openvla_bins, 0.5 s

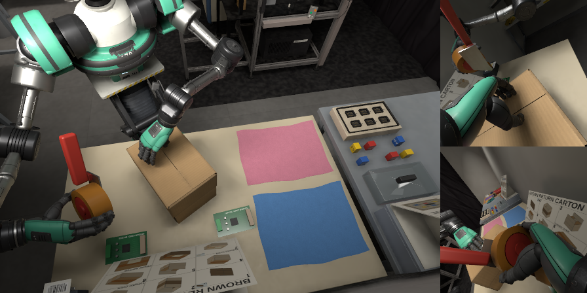R -336 145 632, 37 -43 82, 89 41 -19, 96, tips 14 -7 123, 21 112 119, 4 113 123, -13 109 121, -28 106 101. L -208 10 812, -1 51 86, 79 -53 32, 47, tips 16 -17 124, 21 -78 125, 4 -81 125, -12 -83 121, -27 -85 110. Base. Camera 1711, 0 -51 -86

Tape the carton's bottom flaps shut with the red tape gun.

180 136 90 170 157 134 239 128 128 128 128 128 128 128 128 128 128 128 128 128 128 128 128 128 128 128 128 128 145 128 128 128 128 128 128 128 128 128 128 128 128 128 128 128 128 128 128
